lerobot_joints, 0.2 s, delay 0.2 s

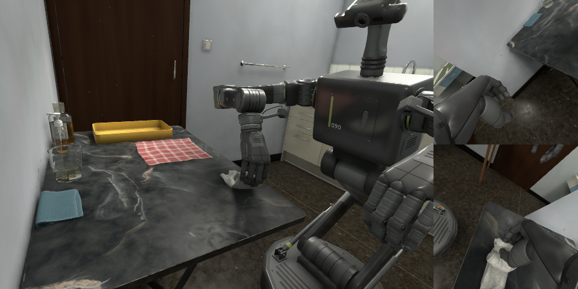R joints 92 34 -80 110 83 -71 1, 446 -41 799, -6 -20 -98, 27 94 -21, 8, tips 16 38 122, 21 61 125, 4 62 125, -13 58 122, -28 60 109. L joints 86 77 -59 123 75 -74 35, 478 306 893, 0 -1 -100, -98 20 0, 32, tips 15 -23 124, 21 -70 125, 4 -70 125, -12 -71 122, -28 -73 110. Torso joints 157. Base. Camera 861 421 1103, -49 -81 -33, -87 49 8
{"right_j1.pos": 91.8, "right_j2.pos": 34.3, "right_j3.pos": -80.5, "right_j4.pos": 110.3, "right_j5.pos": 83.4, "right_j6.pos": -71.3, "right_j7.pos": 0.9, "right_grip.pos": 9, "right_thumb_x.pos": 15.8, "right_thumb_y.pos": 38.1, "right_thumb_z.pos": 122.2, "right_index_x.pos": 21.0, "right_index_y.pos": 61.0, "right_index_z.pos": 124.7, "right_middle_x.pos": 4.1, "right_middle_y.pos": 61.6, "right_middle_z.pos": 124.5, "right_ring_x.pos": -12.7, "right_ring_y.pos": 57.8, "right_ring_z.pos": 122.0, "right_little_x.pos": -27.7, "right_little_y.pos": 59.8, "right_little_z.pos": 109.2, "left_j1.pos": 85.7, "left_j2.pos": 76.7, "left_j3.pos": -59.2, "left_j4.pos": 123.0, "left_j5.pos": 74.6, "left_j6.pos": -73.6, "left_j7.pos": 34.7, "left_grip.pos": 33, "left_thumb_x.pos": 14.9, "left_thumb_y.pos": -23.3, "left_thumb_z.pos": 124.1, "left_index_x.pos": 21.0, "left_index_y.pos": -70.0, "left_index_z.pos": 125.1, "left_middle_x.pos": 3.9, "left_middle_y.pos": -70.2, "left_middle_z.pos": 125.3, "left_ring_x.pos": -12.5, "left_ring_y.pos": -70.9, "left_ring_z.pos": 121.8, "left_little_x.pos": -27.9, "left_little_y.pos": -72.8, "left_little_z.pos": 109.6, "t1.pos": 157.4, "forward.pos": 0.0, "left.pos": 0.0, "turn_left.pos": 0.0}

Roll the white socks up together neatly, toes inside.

{"right_j1.pos": 83.9, "right_j2.pos": 46.6, "right_j3.pos": -72.2, "right_j4.pos": 115.4, "right_j5.pos": 90.9, "right_j6.pos": -57.3, "right_j7.pos": -14.2, "right_grip.pos": 0, "right_thumb_x.pos": 16.4, "right_thumb_y.pos": 42.5, "right_thumb_z.pos": 120.8, "right_index_x.pos": 20.8, "right_index_y.pos": 57.7, "right_index_z.pos": 123.7, "right_middle_x.pos": 4.2, "right_middle_y.pos": 60.0, "right_middle_z.pos": 123.9, "right_ring_x.pos": -12.7, "right_ring_y.pos": 57.5, "right_ring_z.pos": 121.9, "right_little_x.pos": -27.7, "right_little_y.pos": 58.8, "right_little_z.pos": 109.3, "left_j1.pos": 85.7, "left_j2.pos": 76.7, "left_j3.pos": -59.2, "left_j4.pos": 122.9, "left_j5.pos": 74.6, "left_j6.pos": -73.6, "left_j7.pos": 34.7, "left_grip.pos": 33, "left_thumb_x.pos": 15.1, "left_thumb_y.pos": -23.4, "left_thumb_z.pos": 124.1, "left_index_x.pos": 21.0, "left_index_y.pos": -70.1, "left_index_z.pos": 125.1, "left_middle_x.pos": 4.0, "left_middle_y.pos": -70.3, "left_middle_z.pos": 125.2, "left_ring_x.pos": -12.5, "left_ring_y.pos": -70.9, "left_ring_z.pos": 121.8, "left_little_x.pos": -27.9, "left_little_y.pos": -72.9, "left_little_z.pos": 109.6, "t1.pos": 157.4, "forward.pos": 0.0, "left.pos": 0.3, "turn_left.pos": 0.0}
